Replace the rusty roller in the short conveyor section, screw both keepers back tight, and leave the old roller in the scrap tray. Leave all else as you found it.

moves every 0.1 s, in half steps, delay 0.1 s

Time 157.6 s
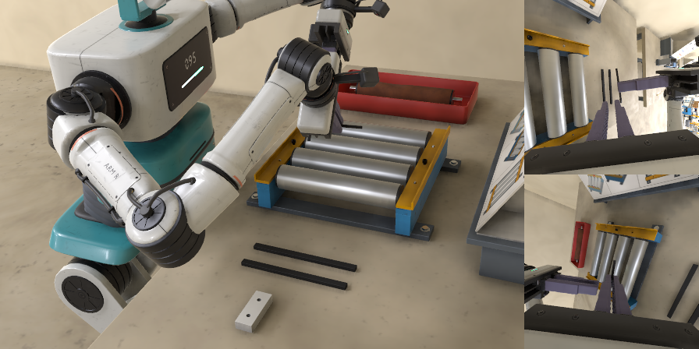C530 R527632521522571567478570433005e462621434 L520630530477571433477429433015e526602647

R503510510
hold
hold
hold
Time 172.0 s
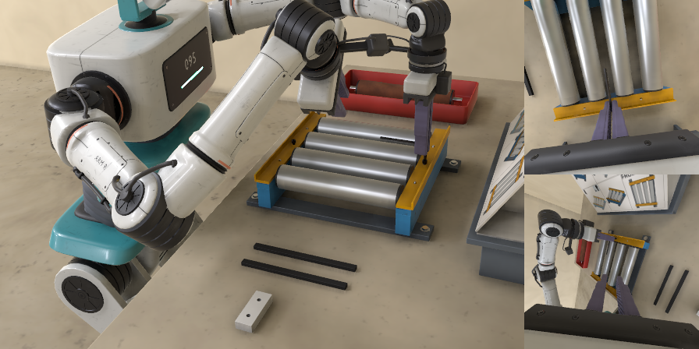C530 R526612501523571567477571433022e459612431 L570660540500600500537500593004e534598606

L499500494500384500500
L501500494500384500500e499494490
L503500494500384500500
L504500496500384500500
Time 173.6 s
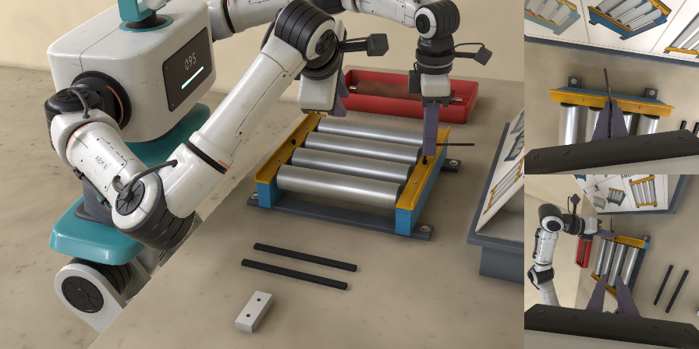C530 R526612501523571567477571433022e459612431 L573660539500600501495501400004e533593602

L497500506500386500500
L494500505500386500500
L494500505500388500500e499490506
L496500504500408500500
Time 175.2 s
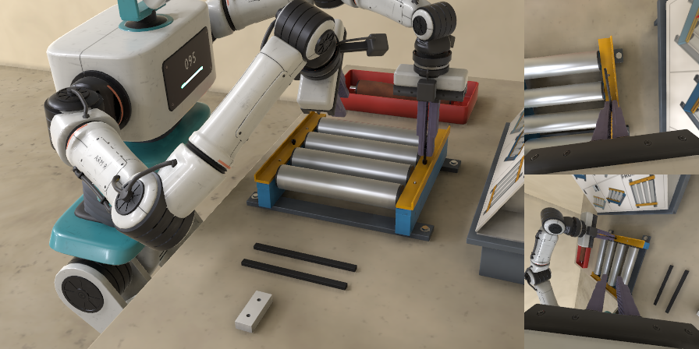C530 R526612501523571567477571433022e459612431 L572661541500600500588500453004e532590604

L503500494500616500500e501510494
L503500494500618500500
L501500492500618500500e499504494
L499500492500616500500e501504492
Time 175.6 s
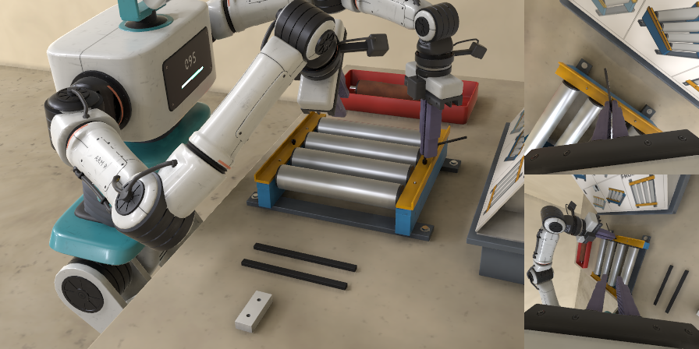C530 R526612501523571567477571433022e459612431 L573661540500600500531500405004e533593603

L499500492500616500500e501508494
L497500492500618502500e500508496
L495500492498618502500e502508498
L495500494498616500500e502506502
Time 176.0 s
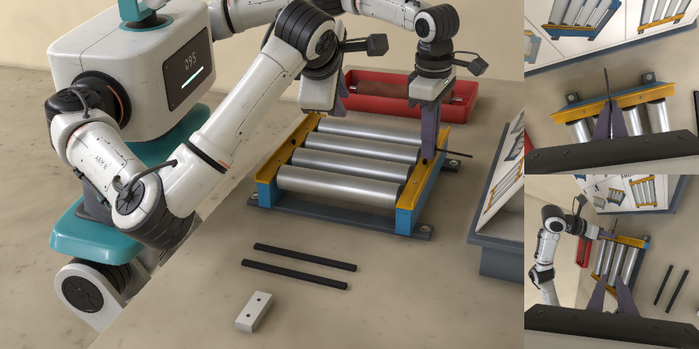C530 R526612501523571567477571433022e459612431 L573661538500600501437500422004e533594602

L494500497500616500500
L494500497500618500500
L492500499500618500500e501502508
L492500501498616500500e503500508
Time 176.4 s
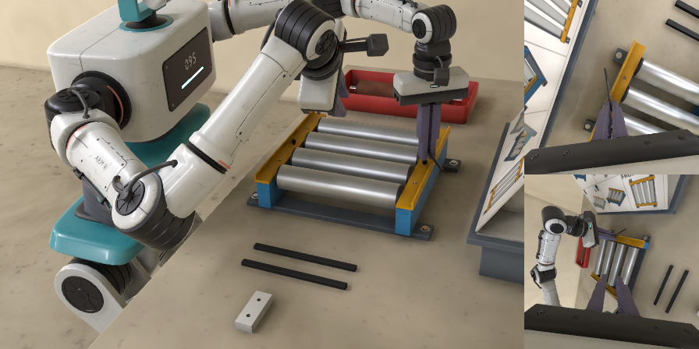C530 R526612501523571567477571433022e459612431 L572661538500600501401500488004e533596602

L492500501500616500500e503504506
L494500503500618500500e503506506
L494500505500618502500
L496500504500618502500
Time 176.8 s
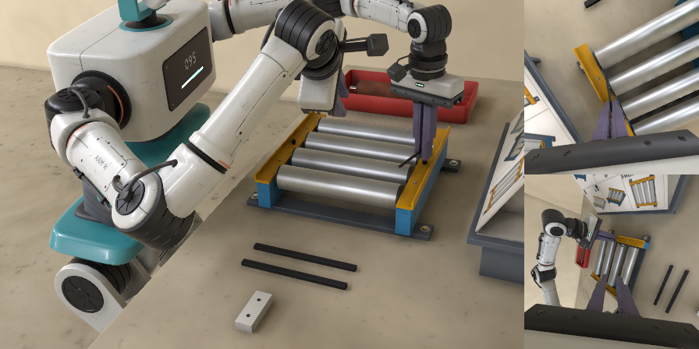C530 R526612501523571567478571433022e459612431 L570661538501600500428500569004e534597604

L497500506500618500500e501506512
L499500506498616500500
L501500506500616500500e501502508
L503500506500614500500
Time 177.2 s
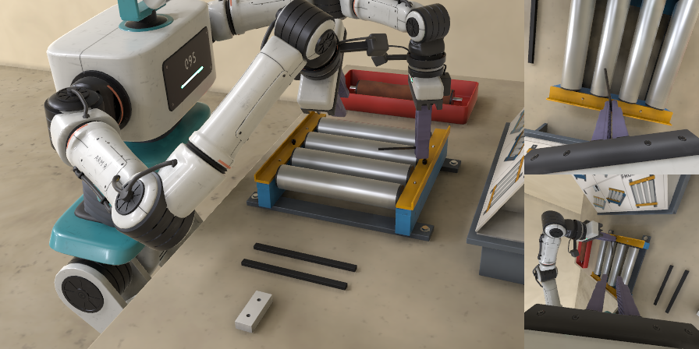C530 R526612501523571567478571433022e459612431 L570661540500600500519500598004e534599606

L502500504500594500500
L502500502500566502500
L500494500500528500500
L500490498500494500500e498488498
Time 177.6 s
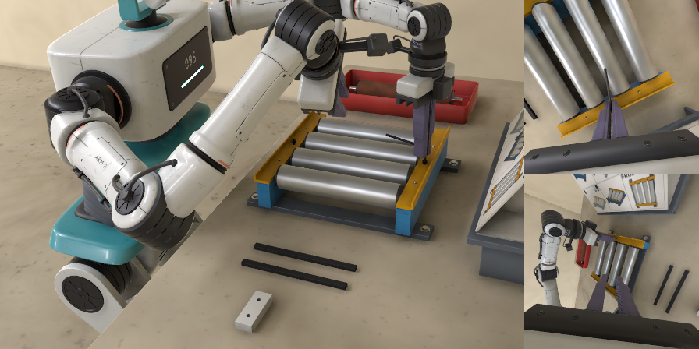C530 R526612501523571567477571433022e459612430 L570661541500600500570500571004e534600606

L498488498498466500500e498486502
L498496498500444500500e500496498
L500500496500418500500
L499502494500398500500e499492492
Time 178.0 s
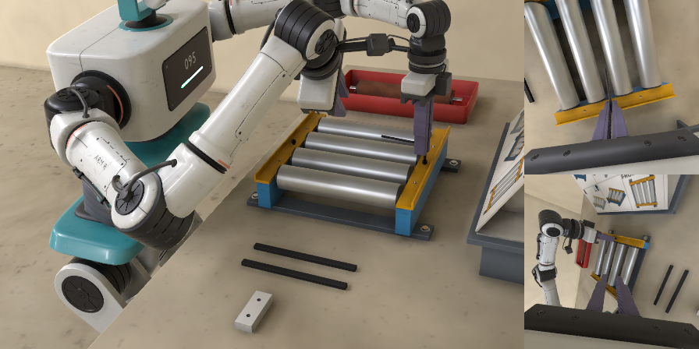C530 R526612501523571567478571433022e459612430 L570660540500600500547500588004e534598606

L499500492500388500500
L499498494500384500500
L501500494500384500500
L503500494500384500500e499492488
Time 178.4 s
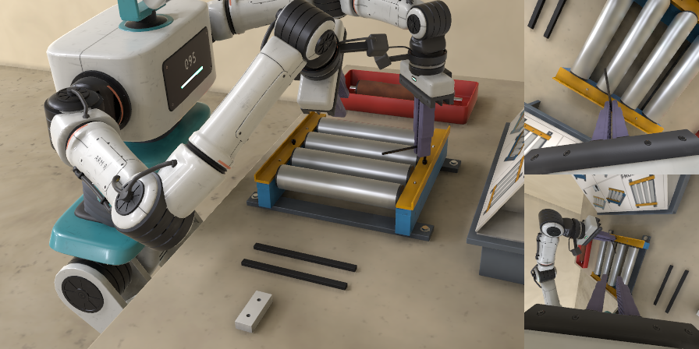C530 R526612501523571567477571433022e459612431 L570660539500600500465500593004e534597605

L504500496500386500500
L506500497500386500500
L508500497500384500500e499494490
L508500497500384500500e497490492
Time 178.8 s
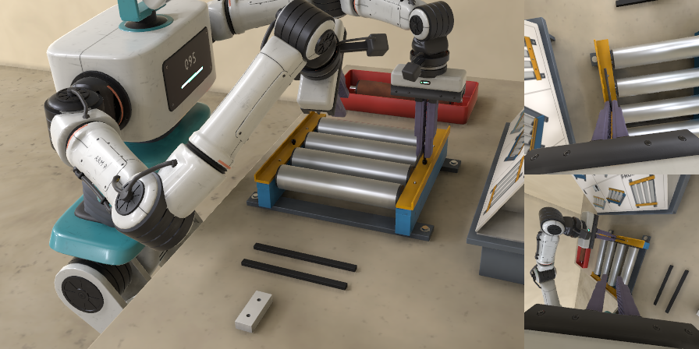C530 R526612501523571567477571433022e459612431 L571660538500600500406500533004e534596603

L506498499500384500500e497492494
L506500503500384500500
L506500503500386500500
L505500506500386500500e498492502
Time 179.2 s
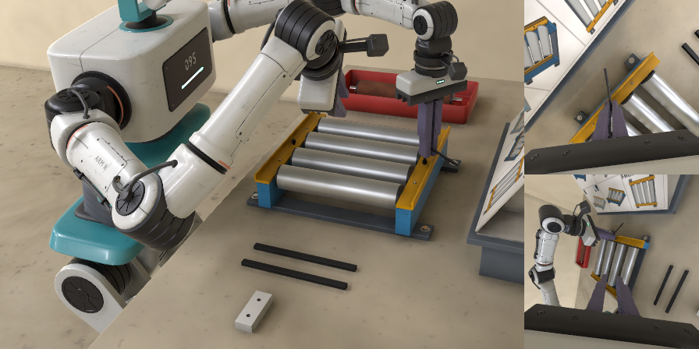C530 R526612501523571567477571433022e459612431 L573660538500600500414500449004e533595602

L505500506500384500500
L503498506500384500500
L501500508500384500500e499490506
L501500508500384500500e497488508
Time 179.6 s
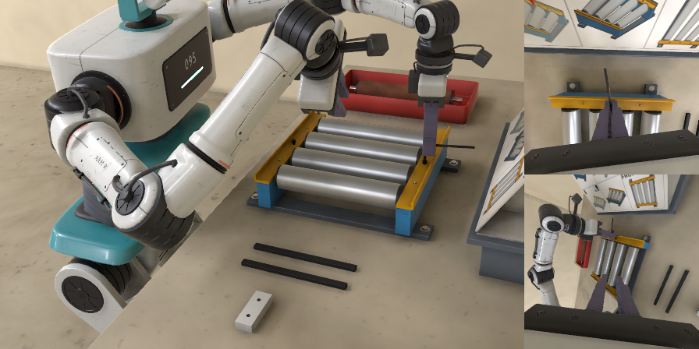C530 R526612501523571567478571433022e459612431 L573660539500600500473500404004e533594602

L499500506498386500500e499490508
L497500506500386500500
L496500504500384500500
L494500505500388500500e497488508
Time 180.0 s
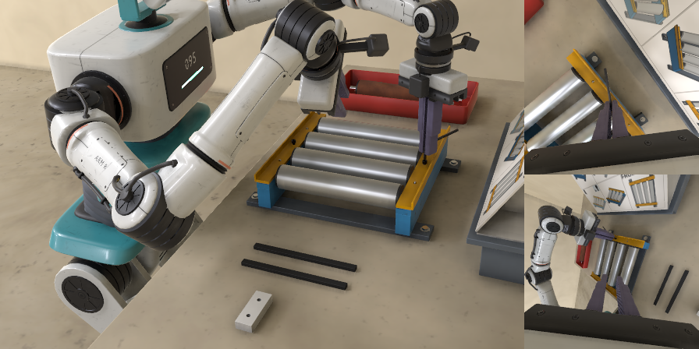C530 R526612501523571567477571433022e459612431 L573660540500600500565500424004e533591603

L494500503500408500500
L496500502500432500500
L498504500500464500500
L500506500
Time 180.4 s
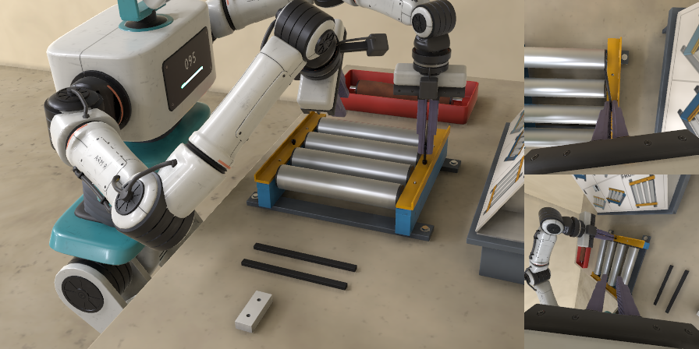C530 R526612501523571567478571433022e459612431 L572660541500600500596500473004e532590604

L500508500500498500500
L500508500
hold
hold
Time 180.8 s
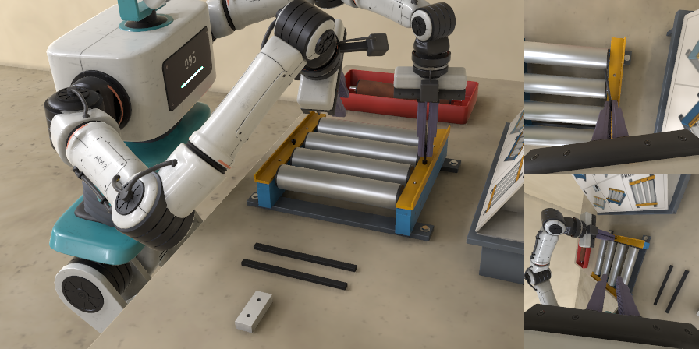C530 R526612501523571567478571433022e459612431 L572662541500600500598500478004e532590605

L502502498500526500500
L504500498500556500500e498498498
L504500496498584500500
L506500495500606500500
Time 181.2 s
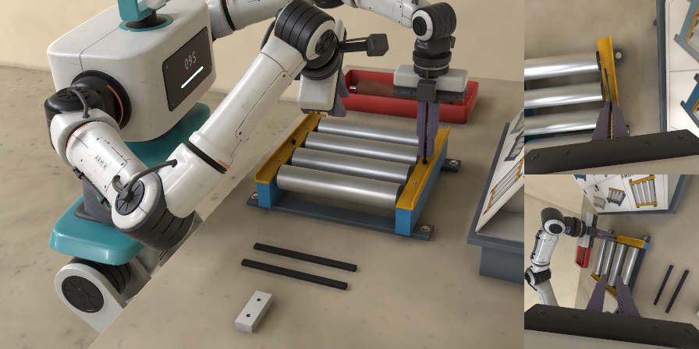C530 R526612501523571567477571433022e459612431 L572662541500600500588500452004e532590604

L503500494500616500500
L503500492500616500500e501508492
L501500492500616500500e501506492
L499500492500618500500e501506494
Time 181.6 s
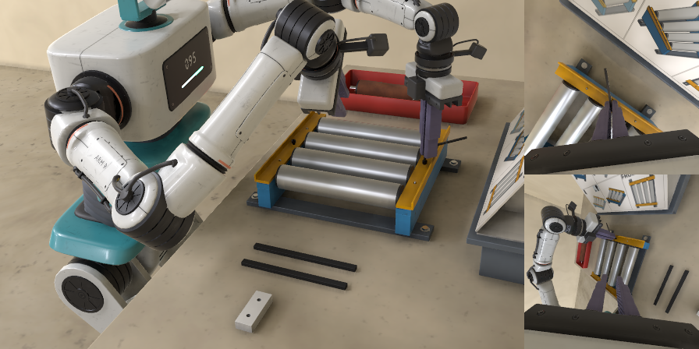C530 R526612501523571567477571433022e459612431 L573662540500600501520501402004e533593603

L499500492500618502500e500510496
L497500492500616502500e500508496
L495500492498616500500e502506500
L493500495498618500500e502504502
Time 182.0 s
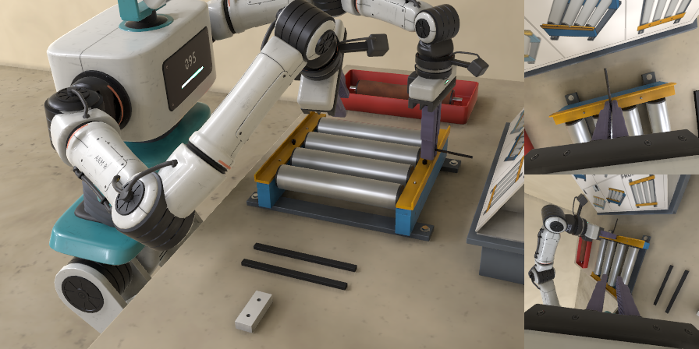C530 R526612501523571567477571433022e459612431 L573662538500600501437501422004e533595602

L493500495500618500500
L494500497500616500500
L492500499500616502500e501506506
L492500501500616502500e501502506
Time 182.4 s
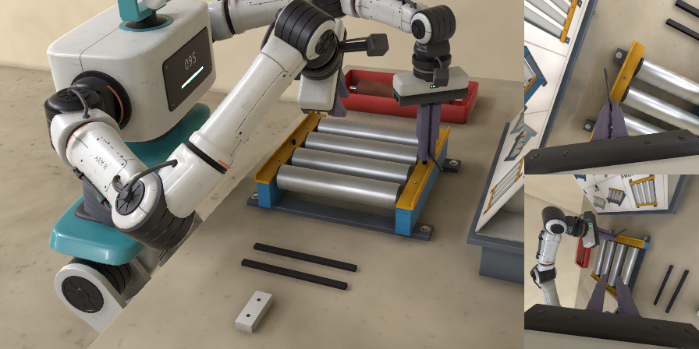C530 R526612501523571567477571433022e459612431 L572662538501600501401501489004e533596602

L492500501500618500500e501502508
L494500503498618500500e503506510
L494500505498618502500
L496500504500616502500
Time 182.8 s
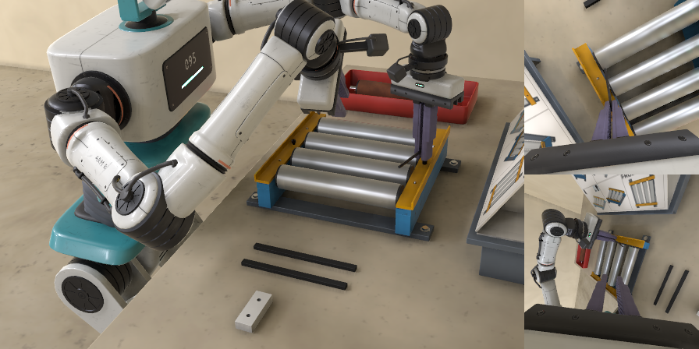C530 R526612501523571567477571433022e459612431 L570662538500600500437500577004e534597604

L497500506500616500500e501504510
L499500506500618500500
L501500506500618500500e501504508
L503500506500612500500
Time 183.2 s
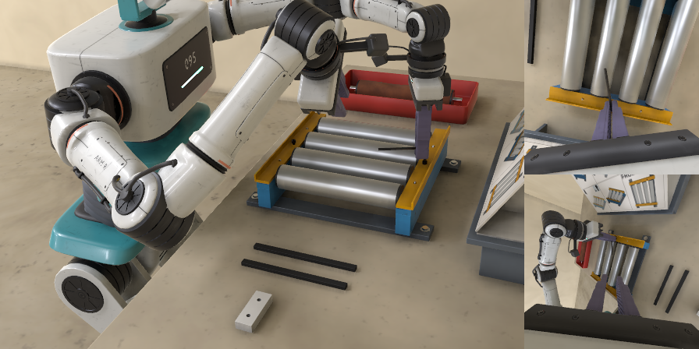C530 R526612501523571567478571433022e459612431 L570662540500600500520500598004e534598606

L502500504500592500500
L502500502500566500500e500496500
L500494500
L500490498498496500500
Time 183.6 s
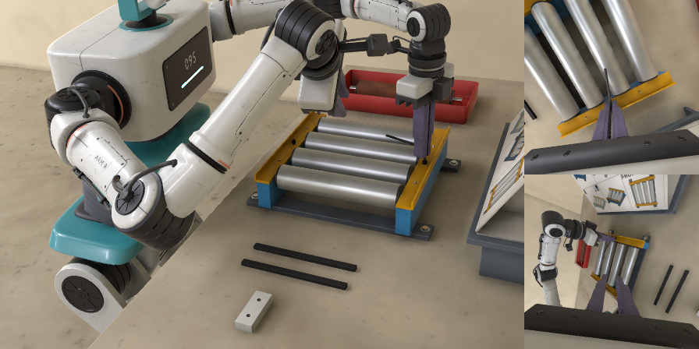C530 R526612501523571567477571433022e459612430 L570662541500600500572500569004e534599606

L498488496498466500500
L498494498500444500500
L498500496500418500500
L499502494500396500500e499494492
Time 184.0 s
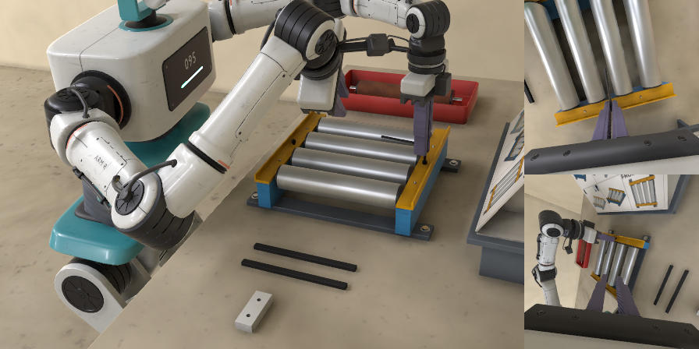C530 R526612501523571567477571433022e459612430 L570660540500600500547500588004e534598606

L499502494500386500500
L501500494500384500500
L501500494500386500500e499494490
L503500494500386500500
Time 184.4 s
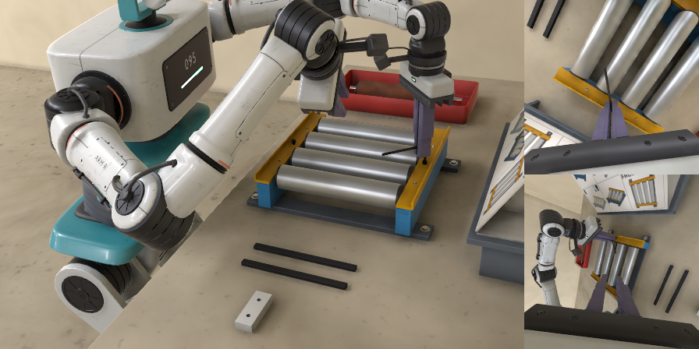C530 R526612501523571567477571433022e459612431 L570660539500600500465500594004e534597605

L506498495500384500500e497492492
L506500497500384500500
L508500497500384500500
L506500497500384500500e497492492
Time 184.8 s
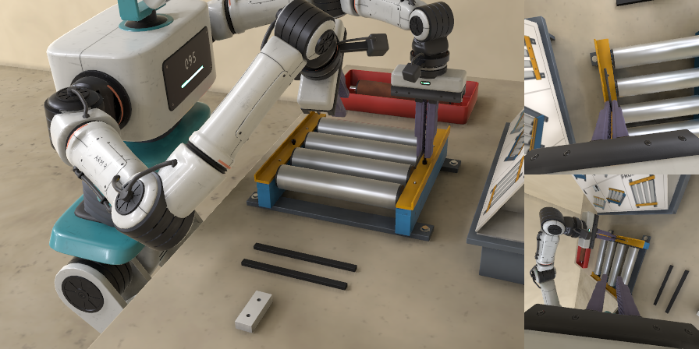C530 R526612501523571567478571433022e459612430 L571660538500600500410500543004e534596603

L506500499500386500500
L506498501500386500500
L507500505500384500500e498494500
L507500505500384500500
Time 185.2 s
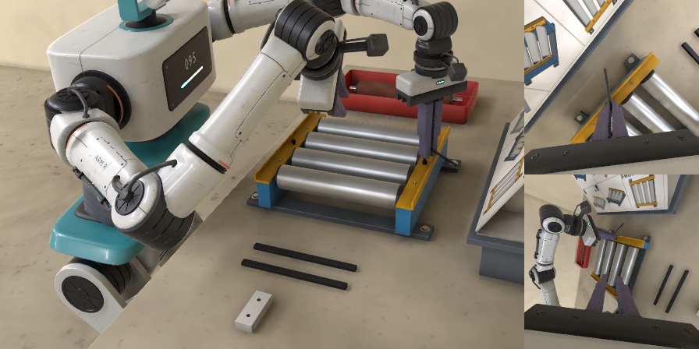C530 R526612501523571567477571433022e459612430 L572660538500600500409500459004e533595601

L505500506500384500500
L503500506500386500500e496488504
L501500508500386500500
L499498506498384500500
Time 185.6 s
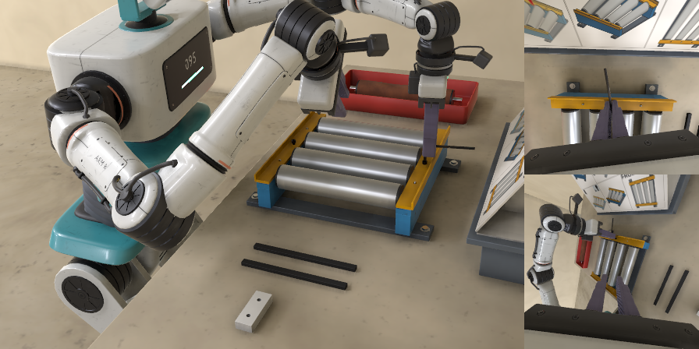C530 R526612501523571567477571433022e459612431 L573660539500600501473501404004e533593602

L499500506500384500500
L499500506500384500500e498488504
L494500505500384500500
L494498505500388498500
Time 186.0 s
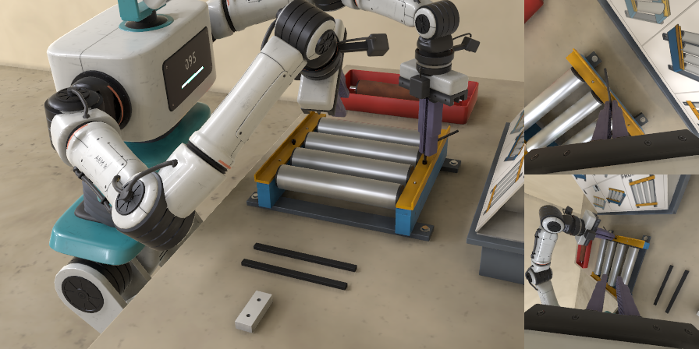C530 R526612501523571567477571433022e459612431 L573660540500600500565500424004e533592603

L494500505500408500500e497486506
L496502502500434500500
L498502500500464500500
L500506500500488500500
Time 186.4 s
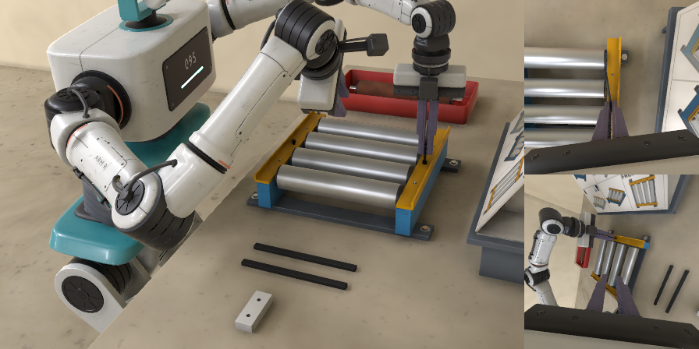C530 R526612501523571567478571433022e459612431 L572660541500600500596500472004e532589604

L500508500
L500510500
hold
hold
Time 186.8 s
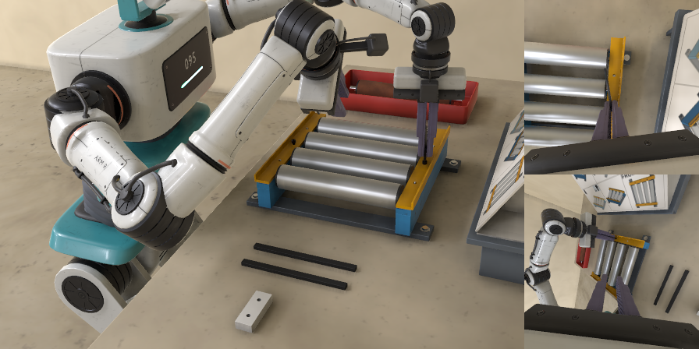C530 R526612501523571567478571433022e459612431 L572662541500600500597500477004e532590605

L502502498500526500500
L502500498500554500500
L504500496500584500500
L506500495500606500500e503512494
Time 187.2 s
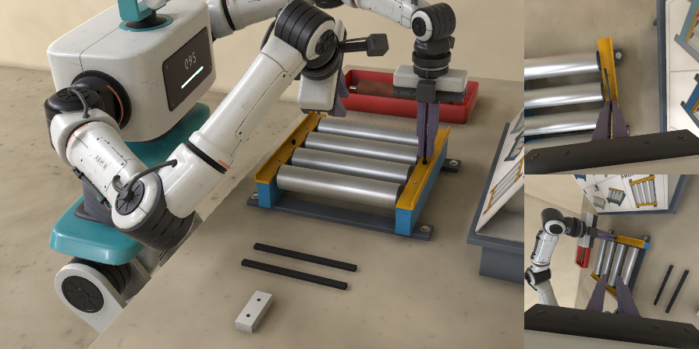C530 R526612501523571567477571433022e459612431 L572662541500600500588500452004e532591604

L503500494500616502500
L503500492500616500500e501506492
L501500492498616500500e501504494
L499500492498618500500e503508494
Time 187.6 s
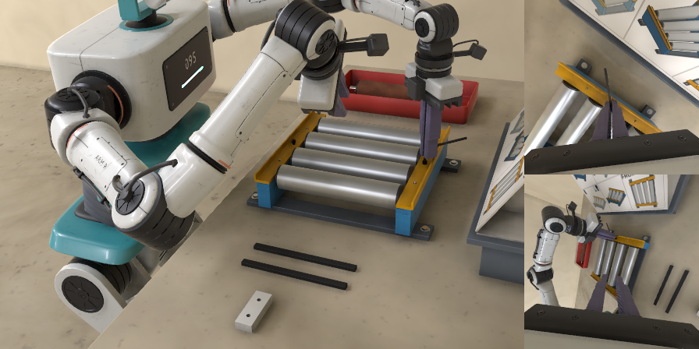C530 R526612501523571567477571433022e459612431 L573662540500600501520501402004e533593603

L499500492500618500500e501508494
L497500492500616500500e501506494
L495500492500616500500e502508498
L493500495500616500500e502508502
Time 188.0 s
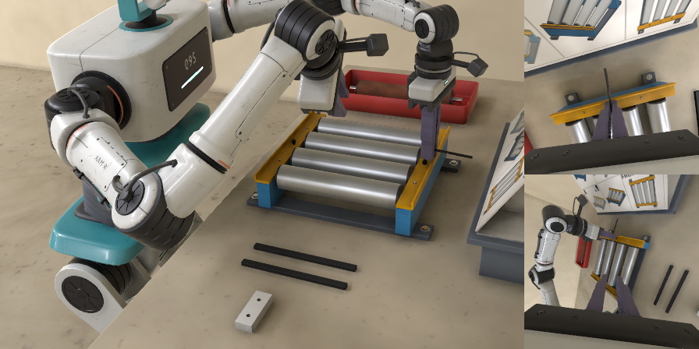C530 R526612501523571567477571433022e459612431 L573662538500600500437500422004e533594602

L493500495500616500500
L494500497500618502500e500506502
L492500499500618502500
L492500501498616500500
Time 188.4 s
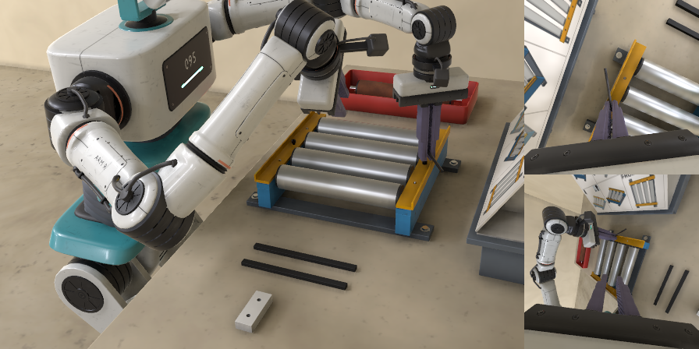C530 R526612501523571567477571433022e459612431 L572662538500600501400500500004e533596602

L492500501498616500500e501500512
L494500503500616502500
L494500505502618502500
L496500504500618500500
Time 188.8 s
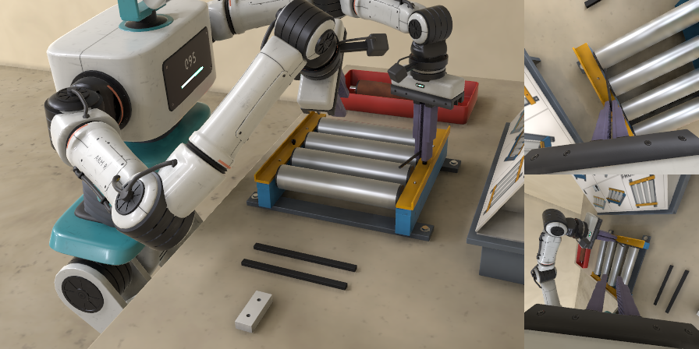C530 R526612501523571567477571433022e459612431 L570662538500600500436500577004e534597604

L497500506498616500500e501504514
L499500506498616500500
L501500506500618500500e501504508
L503500506500614500500
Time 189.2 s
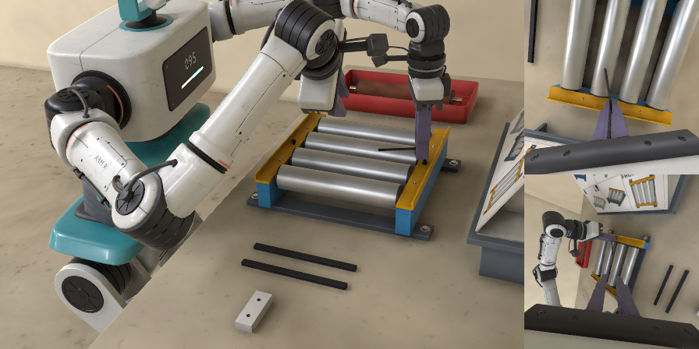C530 R526612501523571567478571433022e459612431 L570662540500600500519500598004e534598606

L502500504500592500500
L502500502500566500500e500498500
L500494500500530500500
L500490498500494500500
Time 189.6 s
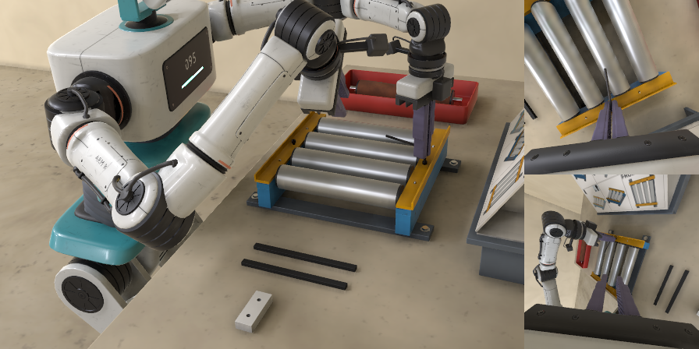C530 R526612501523571567477571433022e459612431 L570662541500600500572500570004e534599607

L498488496500466500500
L498496498500444500500
L500500496500418500500
L499502494500396500500e498492496
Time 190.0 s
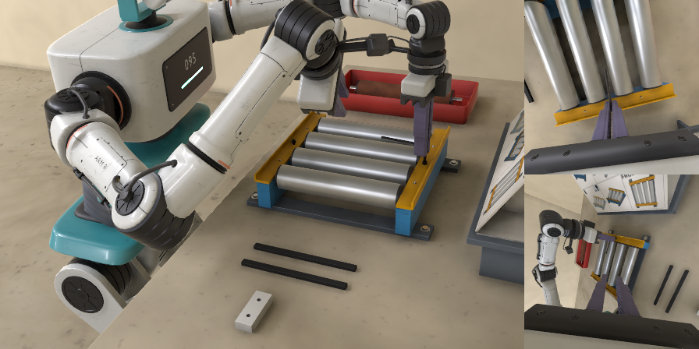C530 R526612501523571567478571433022e459612431 L570660540500600500553500585004e534598606

L499500494500388500500
L499500494500386500500
L501500494500384500500e499494490
L503500494500384500500
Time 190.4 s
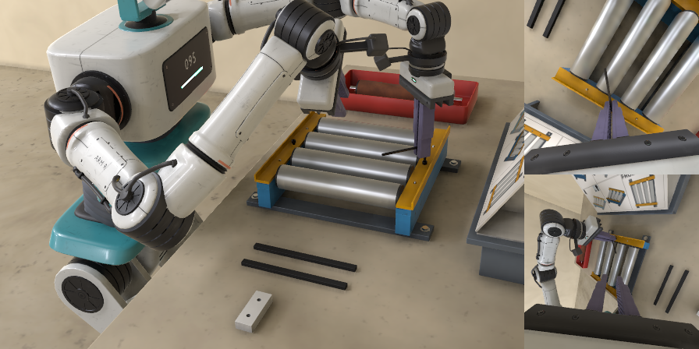C530 R526612501523571567478571433022e459612431 L570660539500600500475500597004e534597605

L506498495500384500500
L506500497500384500500e497492494
L506500497500384500500
L506500497500386500500
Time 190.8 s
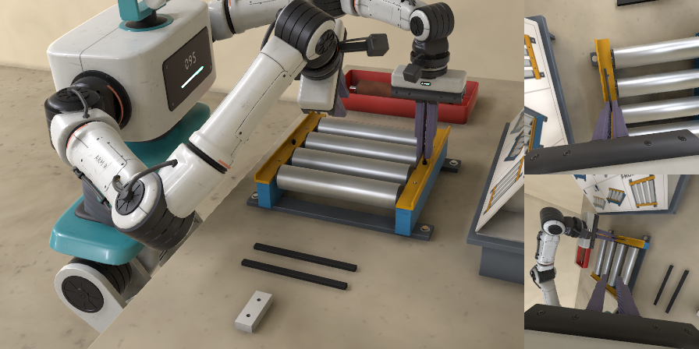C530 R526612501523571567477571433022e459612431 L571660538500600500405500532004e533596603

L506502501500386500500e499496494
L508500503500384500500
L506498503500384500500e498492498
L504500504500386500500
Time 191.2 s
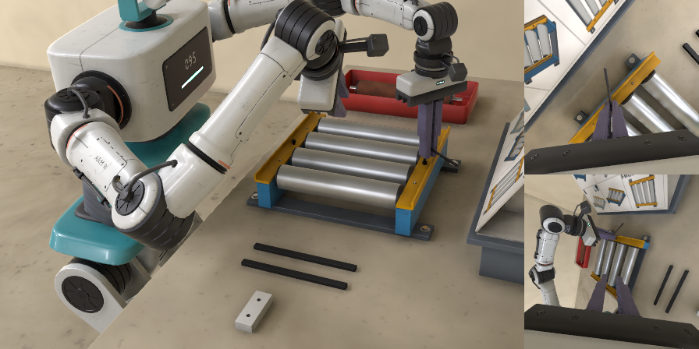C530 R526612501523571567477571433022e459612431 L573660538500600500414500448004e533595602

L505500506500386500500
L505500506500384500500e496490504
L503500508500384500500
L499498506500384500500
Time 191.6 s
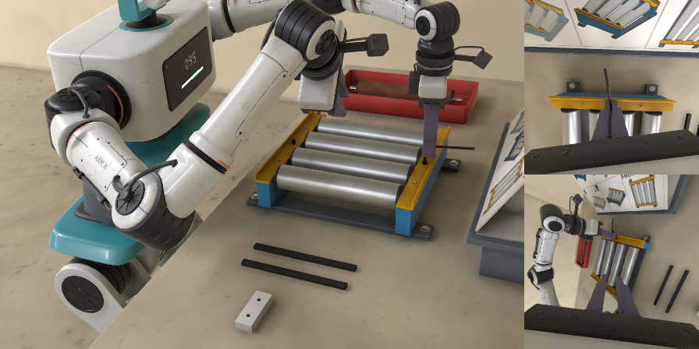C530 R526612501523571567477571433022e459612431 L573660539500600500484500401004e533593602

L497500508500384500500e499490508
L497500506500384500500e497486508
L496498504500386500500
L494500505500390500500
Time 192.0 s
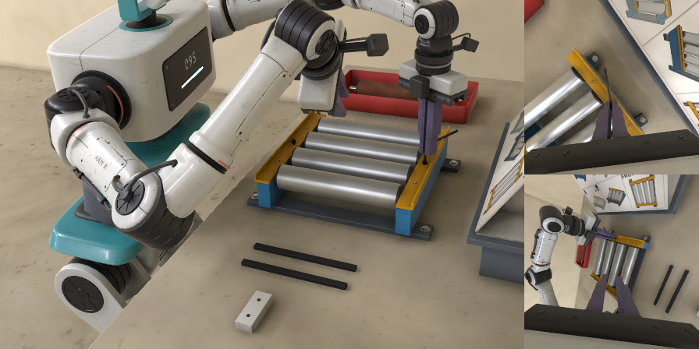C530 R526612501523571567478571433022e459612431 L573660540500600500566501425004e533591603

L494500503500408500500e497488506
L496500502500432498500
L498502500500464498500
L500508500500488500500
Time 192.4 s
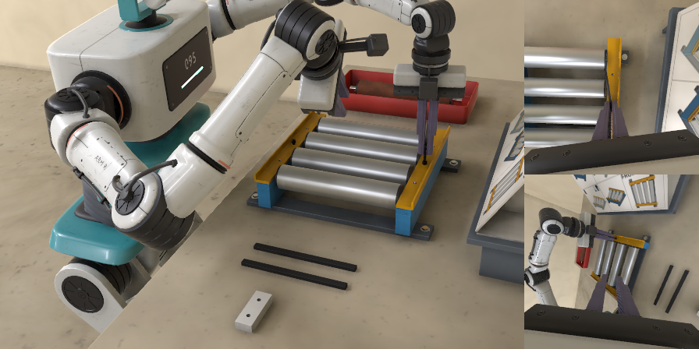C530 R526612501523571567478571433022e459612431 L572660541500600500596500473004e532589604

L500510500
L500508500
L500506500
hold
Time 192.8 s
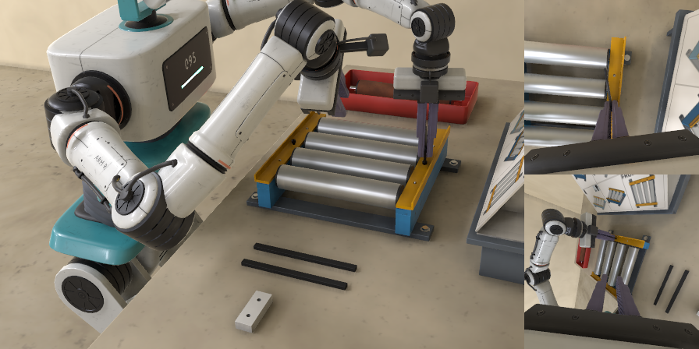C530 R526612501523571567478571433022e459612431 L572662541500600500598500478004e532590605

hold
L502502498500526500500
L502500498500554500500
L504500496500584500500e502506496
L506500495500606502500
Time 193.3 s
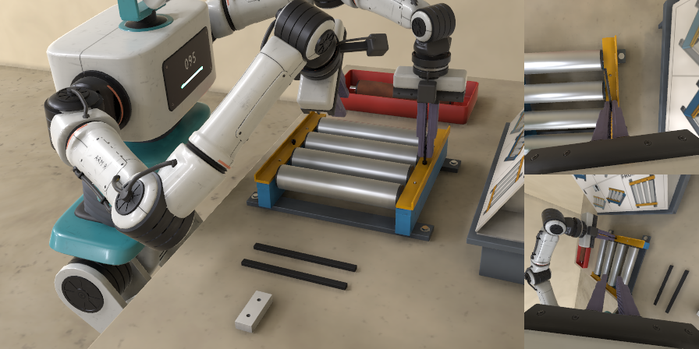C530 R526612501523571567477571433022e459612431 L572662541500600500591500460004e533591605

L503500494500614502500
L503500492498616500500e501508494
L501500492498618500500e500504496
L499500492500618500500e501506492
